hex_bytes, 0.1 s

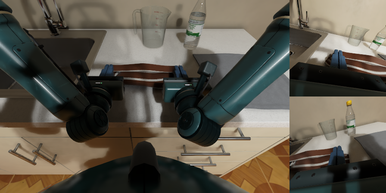R 103 258 340, 0 11 99, 100 0 0, 2. L -111 259 349, 0 11 99, 100 0 0, 1. Base. Head 0 48. Camera 1237, 0 74 67, 100 0 0

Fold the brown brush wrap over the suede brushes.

7F98037F0800800800F958047FD7ED800800800FA2800800800800800
